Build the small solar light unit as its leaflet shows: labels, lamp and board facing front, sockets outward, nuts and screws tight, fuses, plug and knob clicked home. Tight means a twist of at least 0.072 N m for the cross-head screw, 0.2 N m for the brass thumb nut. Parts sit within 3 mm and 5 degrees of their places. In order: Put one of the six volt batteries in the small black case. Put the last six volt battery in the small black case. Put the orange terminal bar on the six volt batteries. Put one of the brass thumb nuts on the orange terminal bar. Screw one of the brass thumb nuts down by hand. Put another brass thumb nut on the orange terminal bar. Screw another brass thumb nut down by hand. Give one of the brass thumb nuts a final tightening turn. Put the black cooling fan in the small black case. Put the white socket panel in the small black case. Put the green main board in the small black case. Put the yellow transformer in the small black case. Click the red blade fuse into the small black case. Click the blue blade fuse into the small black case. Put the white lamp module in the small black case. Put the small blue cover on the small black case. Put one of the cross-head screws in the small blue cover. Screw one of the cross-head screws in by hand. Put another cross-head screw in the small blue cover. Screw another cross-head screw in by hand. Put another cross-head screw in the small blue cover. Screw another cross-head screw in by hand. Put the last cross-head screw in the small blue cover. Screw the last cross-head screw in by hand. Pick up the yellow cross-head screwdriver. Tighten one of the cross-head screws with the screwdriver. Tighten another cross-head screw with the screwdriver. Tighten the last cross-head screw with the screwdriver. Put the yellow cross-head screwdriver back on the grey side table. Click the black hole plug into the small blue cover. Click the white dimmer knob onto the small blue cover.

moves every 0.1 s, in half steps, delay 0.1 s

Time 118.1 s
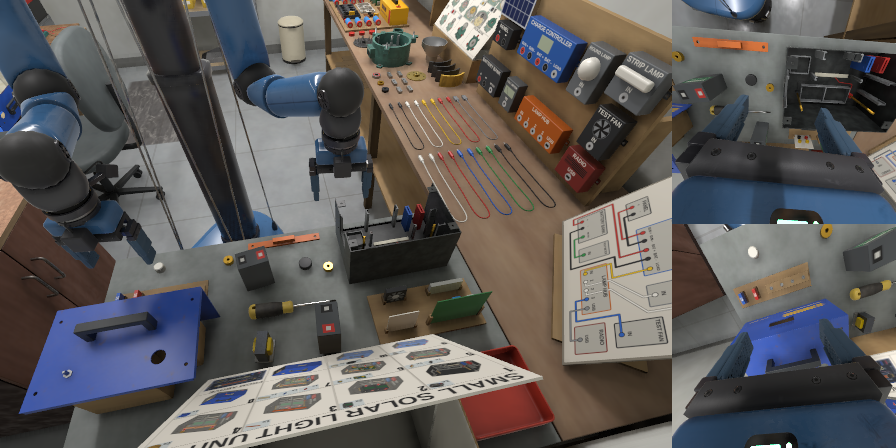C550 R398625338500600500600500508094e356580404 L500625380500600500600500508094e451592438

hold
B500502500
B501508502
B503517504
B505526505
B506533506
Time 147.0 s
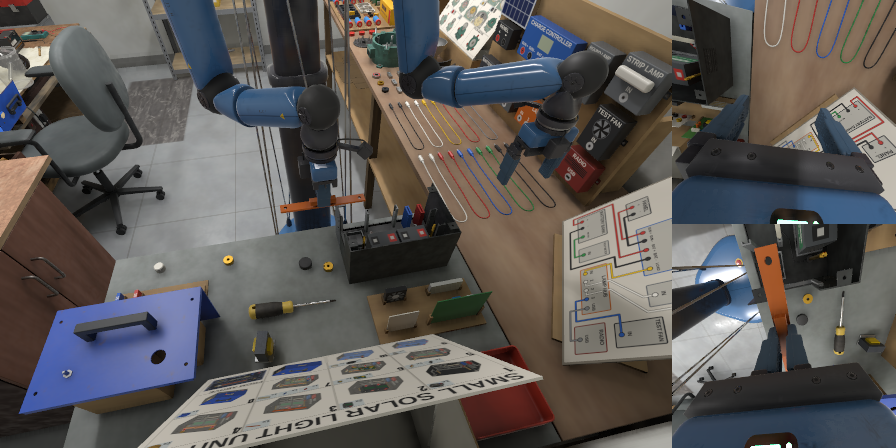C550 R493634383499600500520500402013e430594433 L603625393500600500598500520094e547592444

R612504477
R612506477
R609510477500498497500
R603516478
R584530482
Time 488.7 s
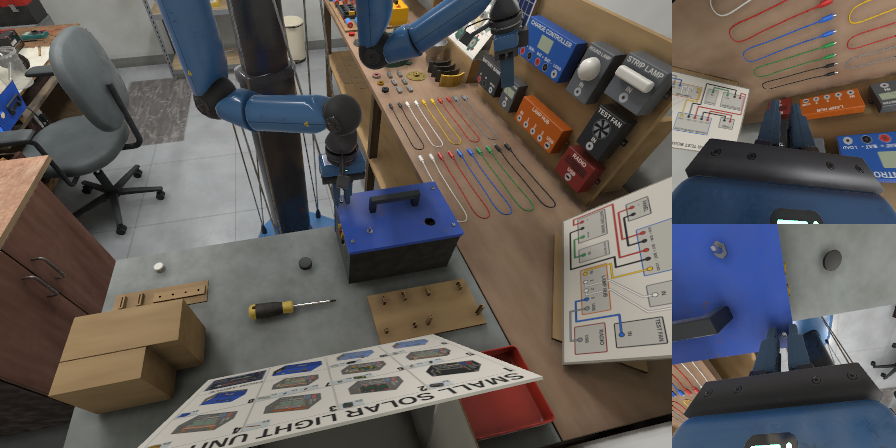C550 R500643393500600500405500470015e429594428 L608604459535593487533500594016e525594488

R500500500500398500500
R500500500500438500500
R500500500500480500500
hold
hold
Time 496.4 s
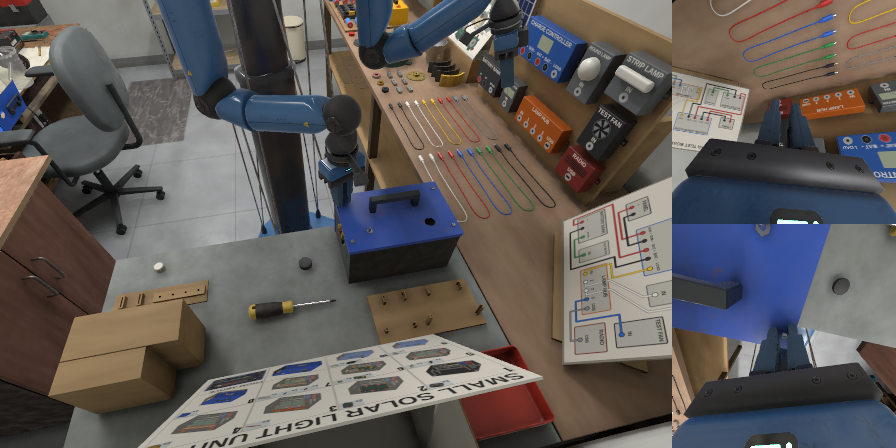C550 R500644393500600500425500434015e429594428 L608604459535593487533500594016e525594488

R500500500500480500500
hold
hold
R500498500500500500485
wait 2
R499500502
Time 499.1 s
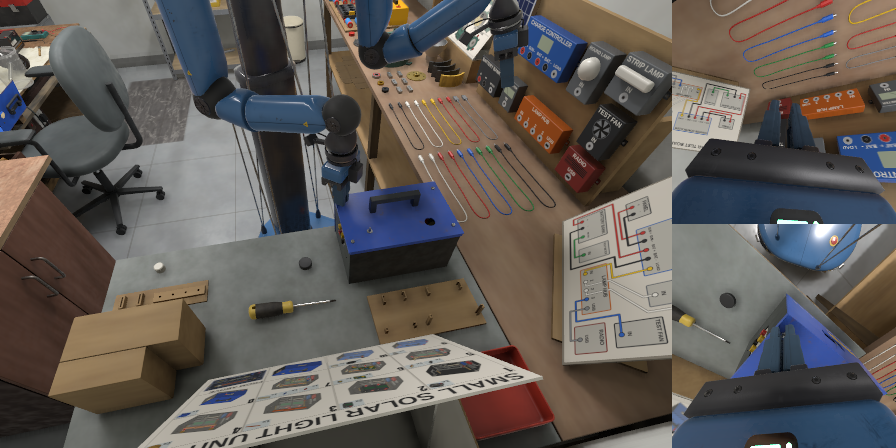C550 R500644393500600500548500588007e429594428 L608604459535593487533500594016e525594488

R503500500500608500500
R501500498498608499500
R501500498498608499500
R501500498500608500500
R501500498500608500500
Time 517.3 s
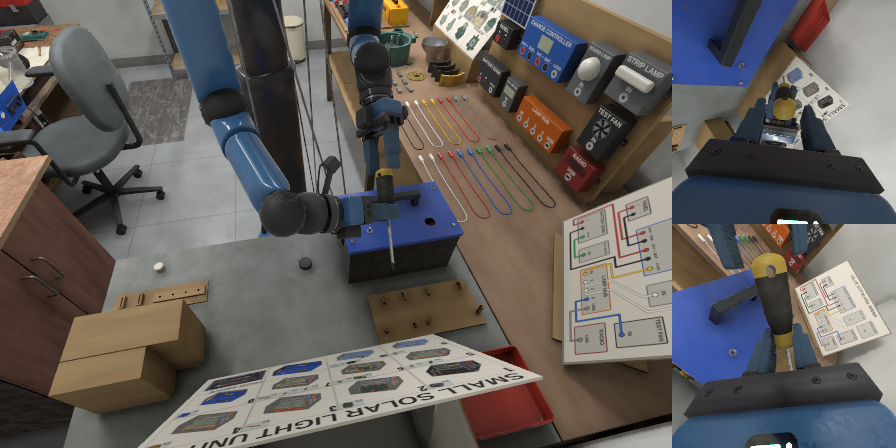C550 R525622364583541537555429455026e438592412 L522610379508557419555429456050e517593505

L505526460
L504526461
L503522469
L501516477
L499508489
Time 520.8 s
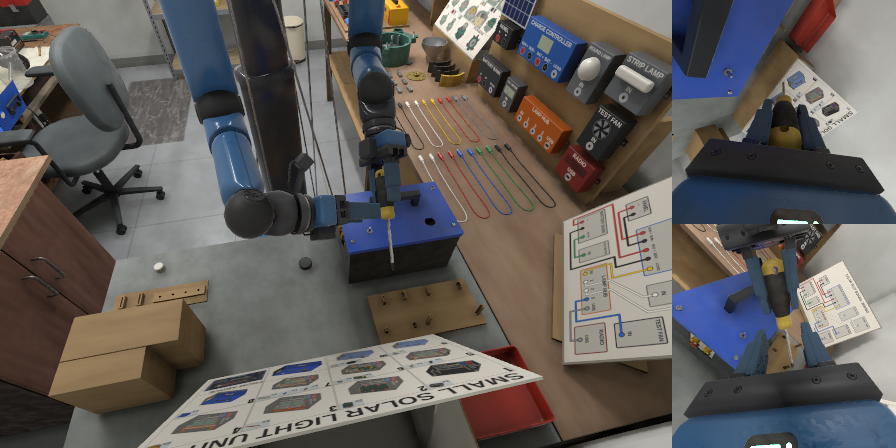C550 R511615358584541537554429455046e436592411 L523618367508557419555429456033e517594494

R453476478
R473486488
R488492495
hold
hold
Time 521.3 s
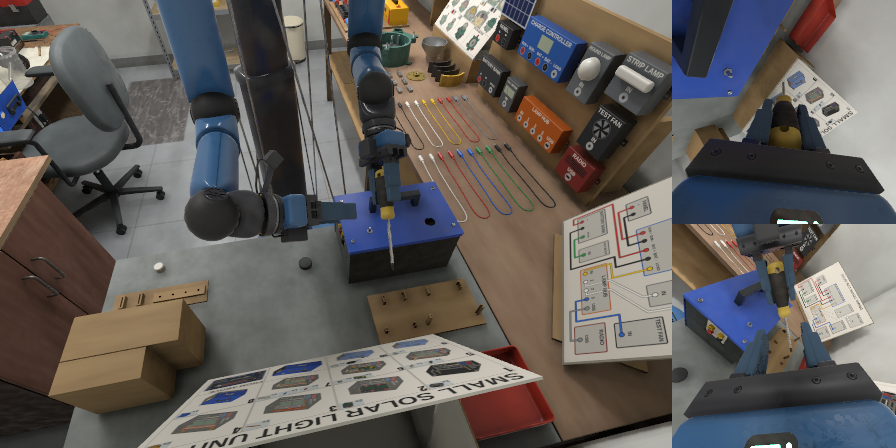C550 R502611353583541537554429455046e434592409 L523618367508557419555429456033e517594494

R500500500
R500496500 L500496500
R500482500 L500488500
R500460500 L500478500
R500428500 L500464500
R500402500 L499456502
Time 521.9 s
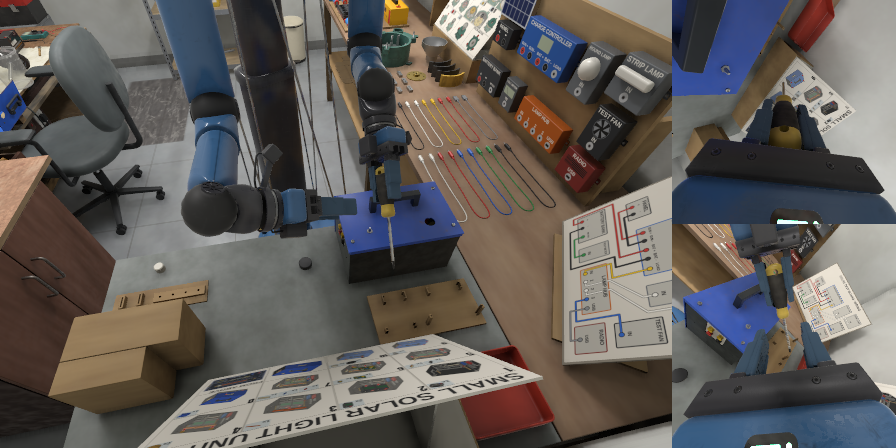C550 R502606353583541537555429455046e434592409 L523616367508557419555429456033e517594494

R502400501 L499464502
R502412501 L500478500
R500438500
R500464500
R500484500
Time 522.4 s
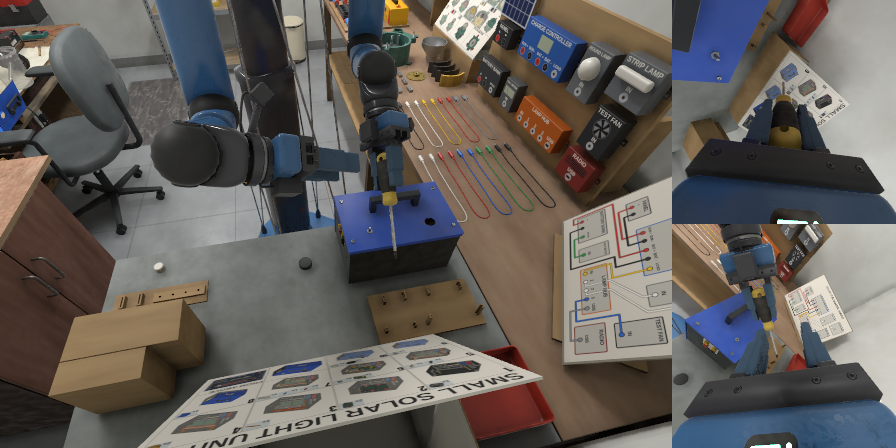C550 R502583353583541537555429455046e436590403 L523608367508557419555429456033e517594492

hold
L499498502
hold
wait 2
B497501500
B492506500
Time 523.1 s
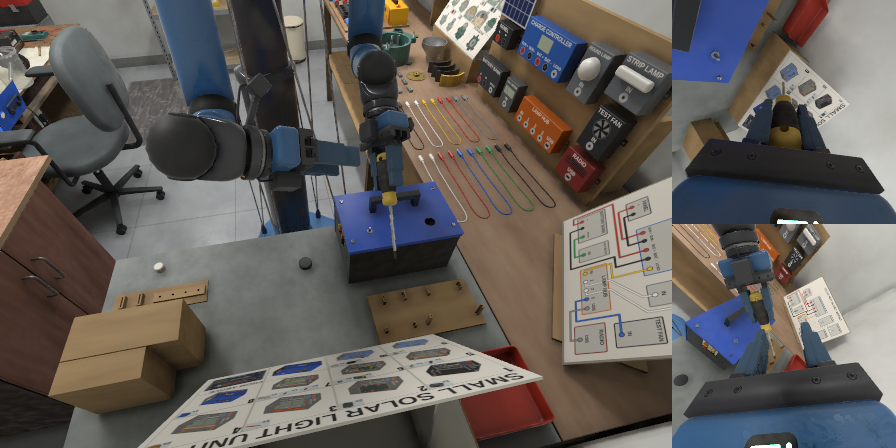C550 R502581353583541537555429455046e436590402 L523608367508557419555429456033e517594492

B484512500
B476518499
B468524499
B463528500
B460530500
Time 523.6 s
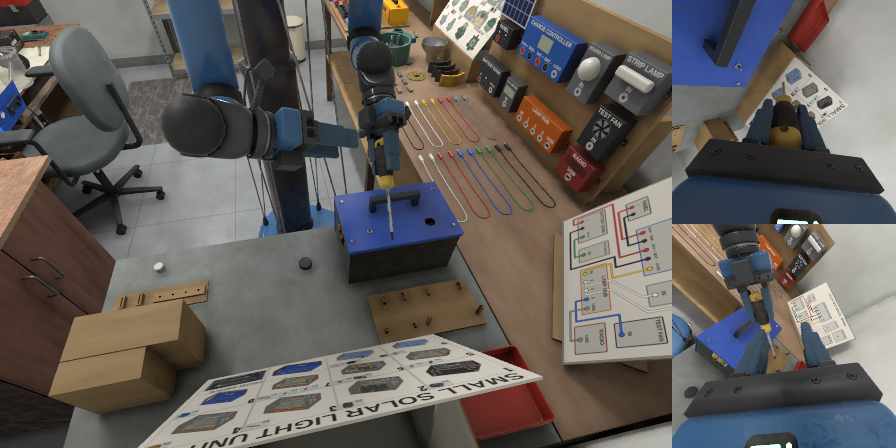C550 R502581368583541537555429455046e436590415 L523608382508558419555429455033e517594505

B460530499
R500500497 L500500497 B461530499
B463528500
B467525500
B473521500
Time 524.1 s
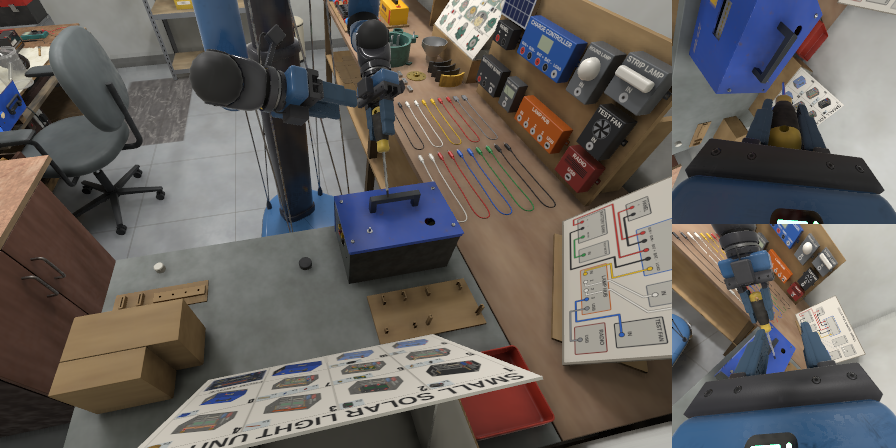C550 R503581396583541537554429455046e437590443 L523608410508557419555429456033e518594533

B480515499
B488509499
hold
hold
hold
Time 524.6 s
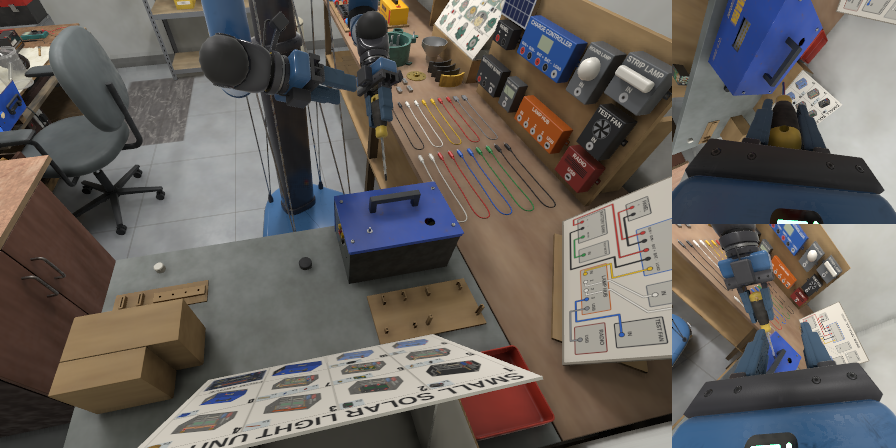C550 R503580407584541537554429455046e437590455 L524608420508557418555429456033e518594545

hold
hold
hold
hold
hold
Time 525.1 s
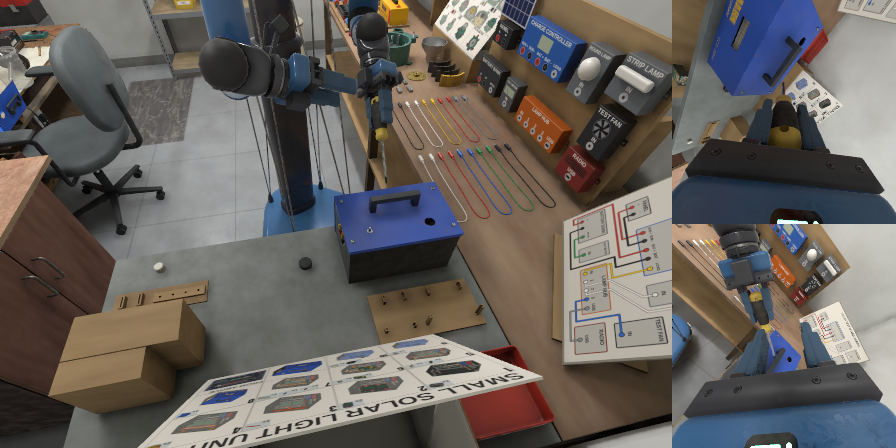C550 R503581406584541537554429455046e437590454 L524608419508557418555429455033e518594544

hold
L501486496502498504500
L504470498502492510500
L513466498505480528500
L520472496508464546500
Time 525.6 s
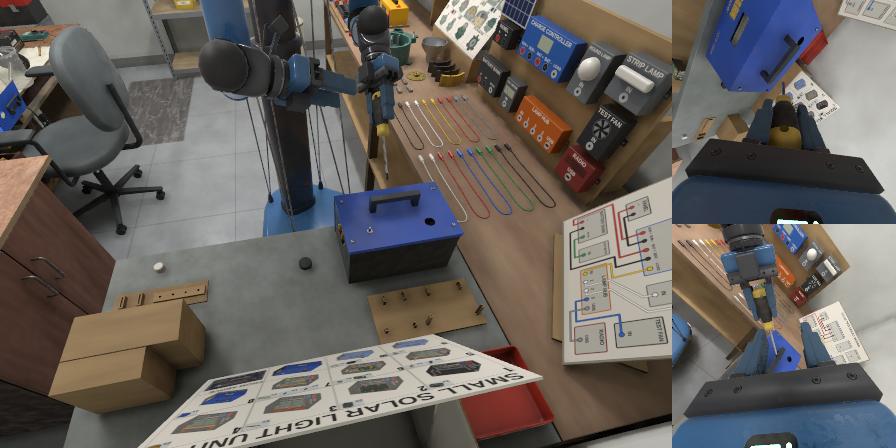C550 R503581405584541537554429455046e437590454 L524604419508559420561434457033e518594543

L526488491512450560500
L529500488515442568500
L532506488517436570500
L532506488517432567500
L530506489516428561500
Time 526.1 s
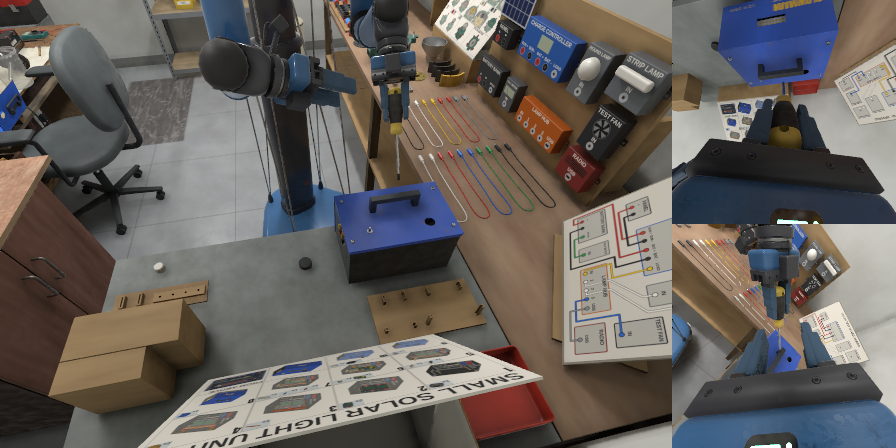C550 R503581405584541537554429455046e437590455 L532602416507574433599489497033e520593529

L531504492516426558500
L531504492517424557500
L532504490517422554500
L530504489517418548500
L530504489518416544500
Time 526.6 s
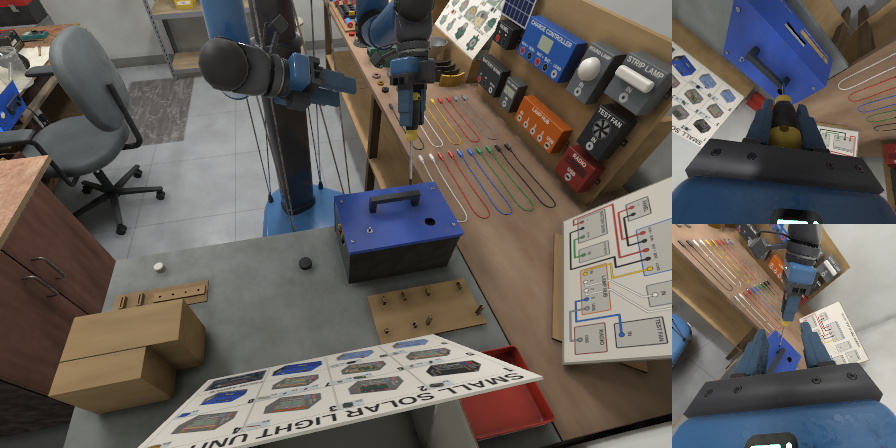C550 R503581406584541537554429455046e437590455 L541604413505587451568533566033e524589513

L531502492519416542500
L531502492519414540500
L531502492518412534500
L532502490519410530500
L532502490519408524500
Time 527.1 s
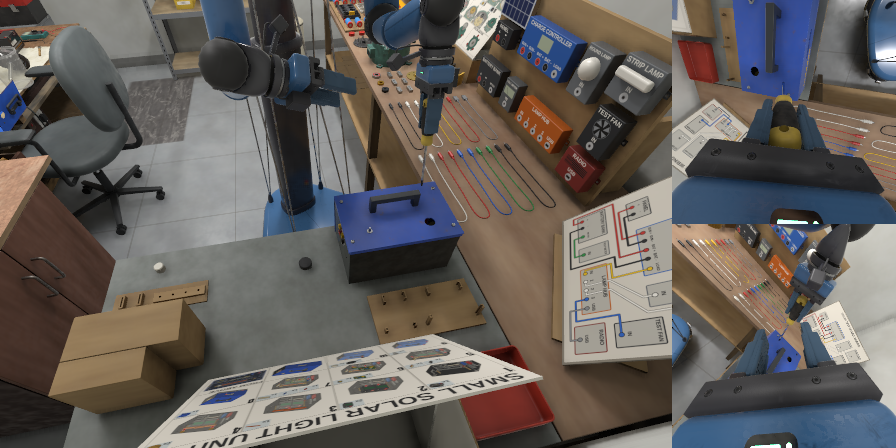C550 R503581405584541537554429455046e437590455 L548605410503595470492530595033e529582499

L529502491520408520500
L529502491520410517500
L528500492520414514500
L524500494516428509500
L518500494513442503500
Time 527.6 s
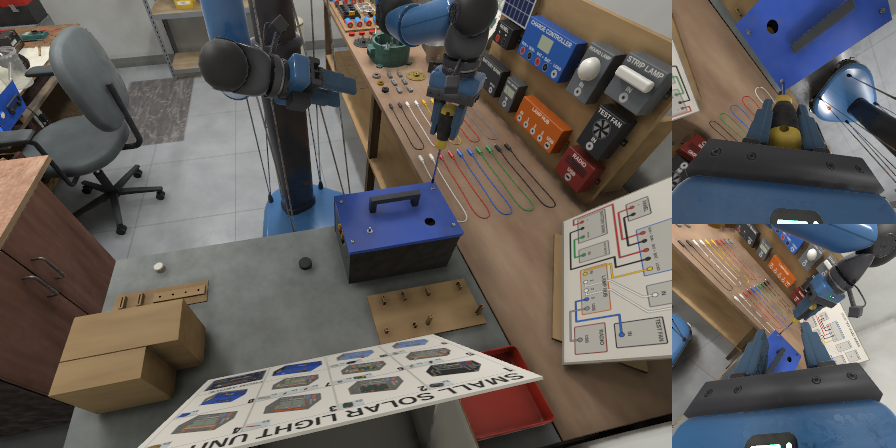C550 R503581405584541537554429455046e437590455 L558606407500600494413503550033e535572486

L513498498510460501500
L506498500504478501500
L503498500502490501500
hold
hold
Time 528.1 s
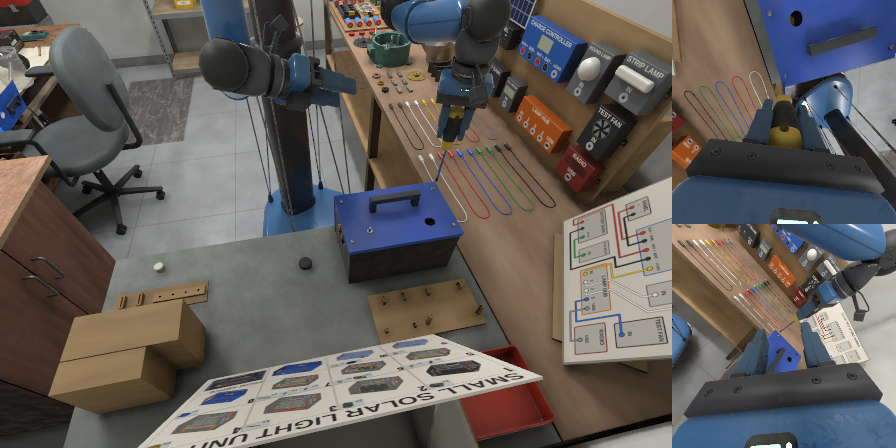C550 R503581405584541537554429455046e437590455 L560606407500600500403500525033e537567481

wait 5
L500498503
hold
hold
hold
L495504493
L489510488
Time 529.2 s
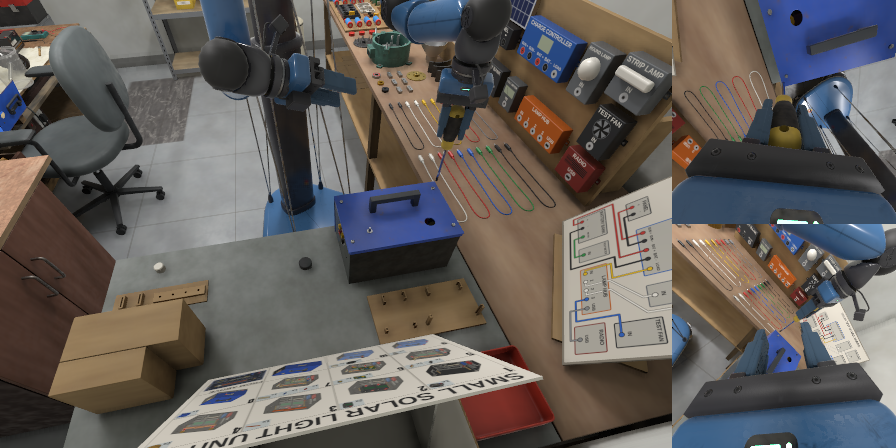C550 R503581405584541537554429455046e437590455 L560606407500600500403500525033e537567481

L489514488
L492514491
L495512496
L498512499498508499500
L499508502500548500500
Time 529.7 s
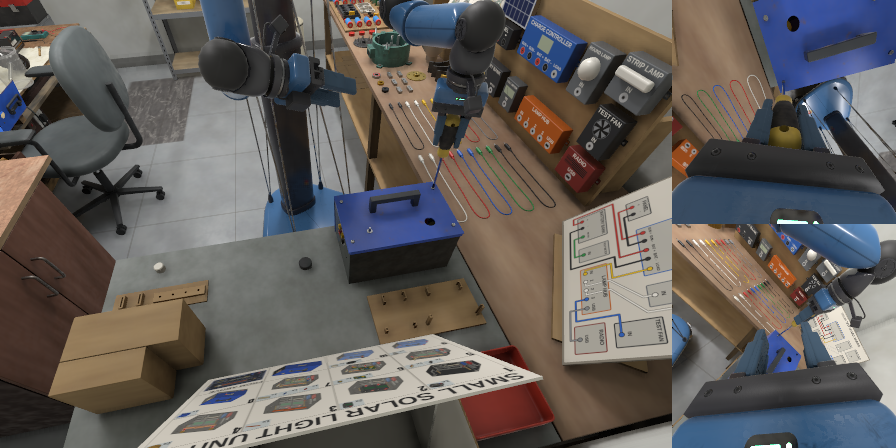C550 R503581405584541537554429455046e437590455 L558610404500600500403500525033e536566480

L499508502500590500500
L500508503500608500500
L500508503502610501500
L500508503502612501500
L500508503502612501500
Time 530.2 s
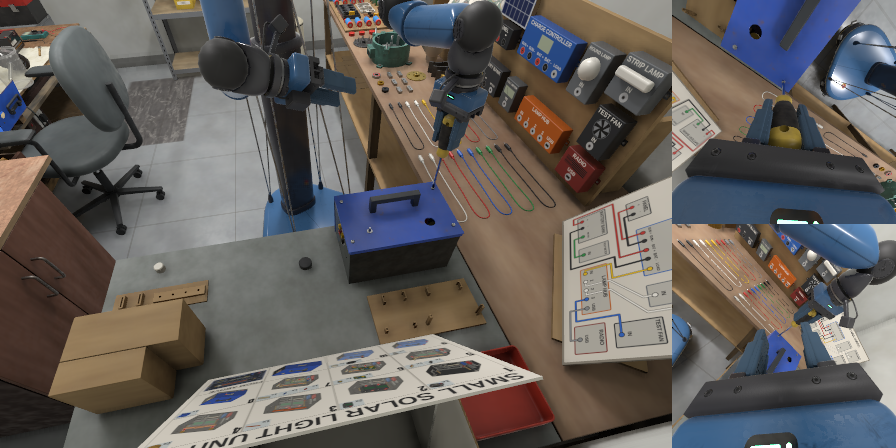C550 R503581406584541537554429455046e437590455 L558610405501600500440501580033e536566480

L500508503500612500500
L502508504502612501500
L503508503502612501500
L502508501502612501500
L502508501502612501500
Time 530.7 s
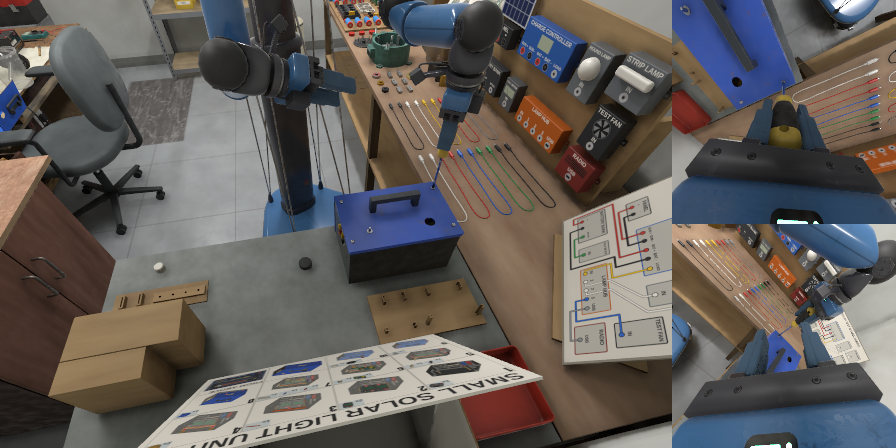C550 R503581406584541537554429455046e437590455 L558610405501600499542500591033e536567480

L502508501500612500500
L500508503500614500500
L502508501501606498500
L502508501503566500500
hold
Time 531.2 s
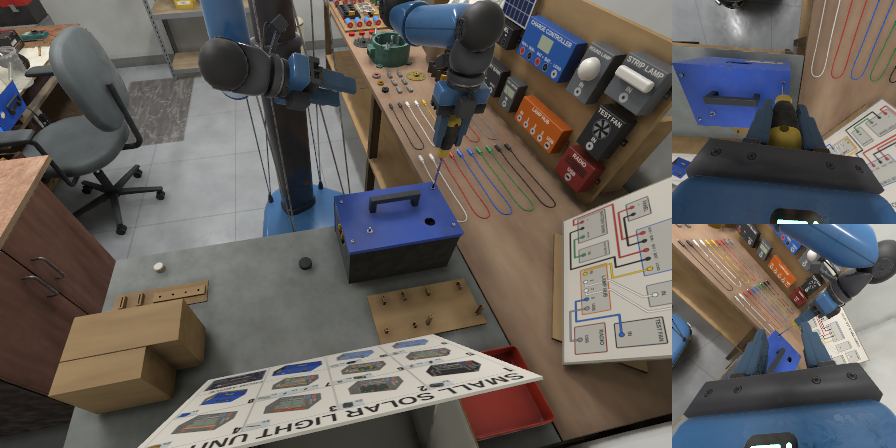C550 R503581406584541537554429455046e437590455 L559610405500600499600500508033e537567480

hold
L500508503500504500500
hold
hold
R492504491493502502500 L500504503503496500500
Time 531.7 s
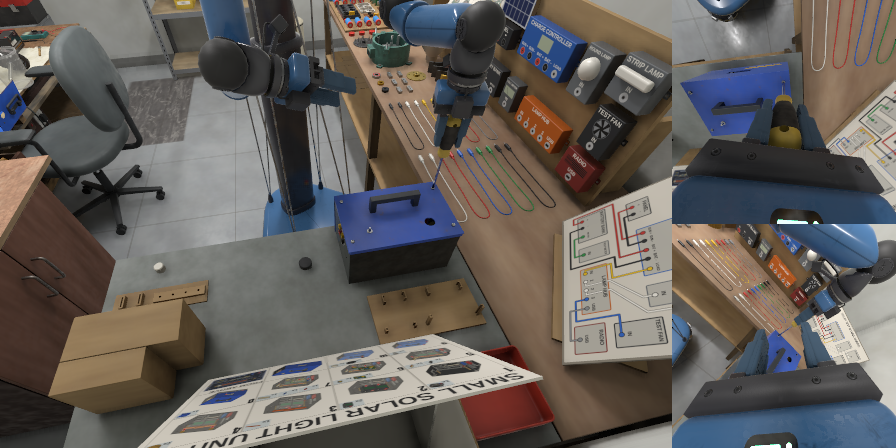C550 R503581406584541537554429455046e437590455 L559610405500600499599500490033e537566480

R480510478482506506500 L500502503503488500500
R457520461470510514500 L500494503
R435528447458512522500 L500486503
R416534441447512531500 L496474502500496500500
R402538440442512540500 L490466499500490500500
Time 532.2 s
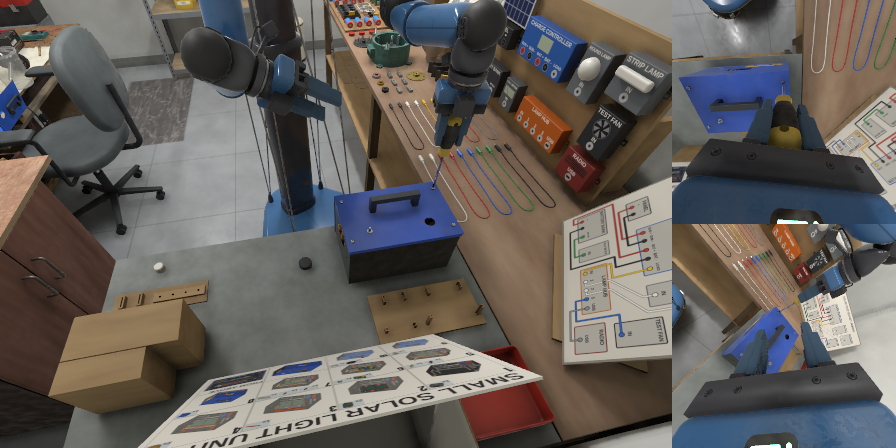C550 R494585397581555521559426468046e435590455 L559609405500600500600500495033e537566480

R391538446444510547500 L477464499500472500500
R384538454449508554500 L463466494500450500500
R381538464455504559500 L445478490500430500500
R377536474462502560500 L434490488500418500500
R380534487469502558500 L431500489500412500500
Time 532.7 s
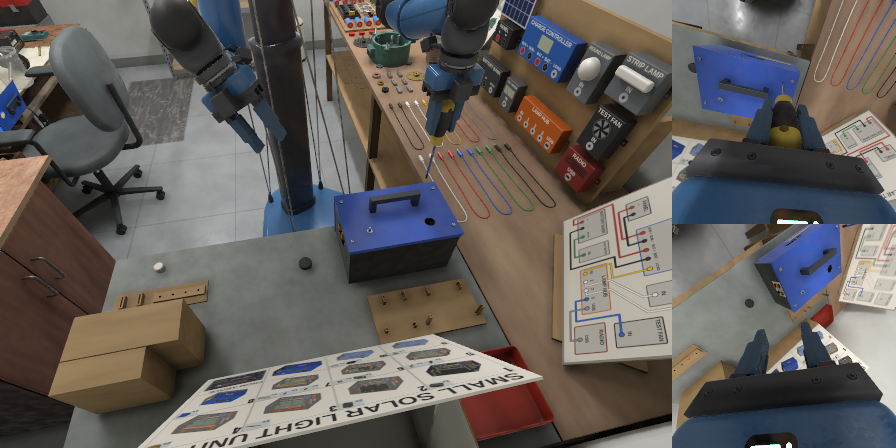C550 R463595384547586479587451495046e432592460 L551601404500600500595500532033e533565478

R386530498477502554500 L431506489500408500500
R404522505486500544500 L431508489500408500500
R425518507494500535500 L429508487499408502500
R449512507498500524500 L429508487499410502500
R469508505500500516500 L431510489500410500500
